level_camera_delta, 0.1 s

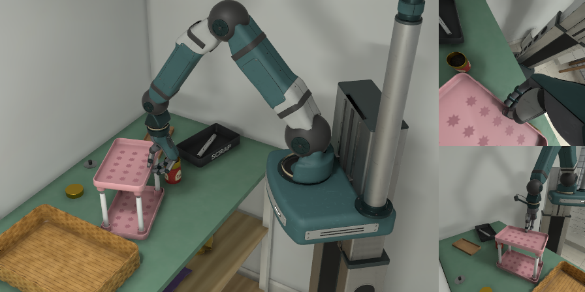R -195 1091 1489, -56 83 9, 81 56 -16, 3, tips 16 37 124, 22 54 126, 4 55 125. Base. Camera 1289, 0 56 83, 100 0 0

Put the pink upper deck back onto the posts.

R501502500500500501497t501511497i499492497m500496498 B500500500
